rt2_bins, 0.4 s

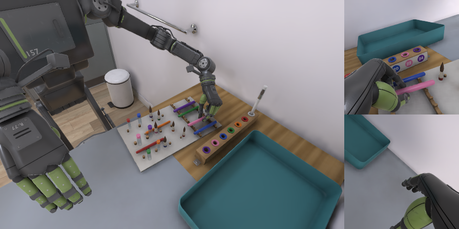R 524 -130 245, 0 0 -100, 100 0 0, 96, tips 15 -12 123, 21 106 124, 4 106 125, -13 107 122, -28 104 102. L 520 343 41, 7 -49 -87, -96 20 -19, 1, tips 15 -35 124, 17 -59 125, 6 -44 70, -10 -40 62, -21 -40 55. Base. Camera 769 -98 570, -48 49 -73, 70 71 2

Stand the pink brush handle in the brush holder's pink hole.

0 128 128 128 128 128 128 0 128 128 128 128 128 128 128 128 128 128 128 128 128 128 128 135 120 155 165 111 117 255 128 128 128 128 128 128 128 128 125 128 127 125 128 127 126 128 128 128
